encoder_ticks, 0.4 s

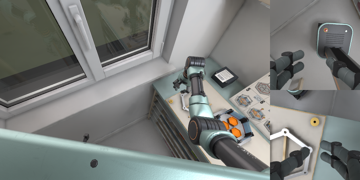R joints 31 -4 64 -3 -95 -48, 577 -206 133, 0 0 -100, 64 77 0, 18, tips 0 -18 145, 12 17 146, -12 17 147. L joints -55 1 136 1 -81 91, 132 240 107, 0 0 -100, 0 -100 0, 38, tips 0 28 146, 12 -27 147, -12 -27 147. Torso joints 930. Base. Camera 119 9 826, 51 8 -86, 15 -99 0
2398,2005,2780,2013,966,1497,18,0,-18,145,12,17,146,-12,17,147,1420,2062,3594,2055,1130,3083,38,0,28,146,12,-27,147,-12,-27,147,930,0,0,2048

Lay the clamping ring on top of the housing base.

2390,2067,2752,2065,1000,1292,68,0,-48,145,12,46,147,-12,47,147,1420,2059,3594,2053,1130,3080,38,0,28,146,12,-27,147,-12,-27,147,930,0,0,2048
